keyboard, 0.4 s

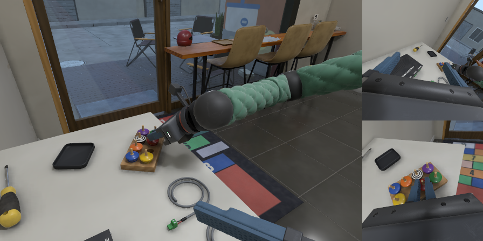R -72 352 523, -70 59 40, 49 -1 87, 13. L -5 184 79, -81 18 56, 53 -19 83, 110. Camera 402, 1 50 86, 100 -1 0

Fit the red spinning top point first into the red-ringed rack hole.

R> d2 r3 s1 z9 L> a1
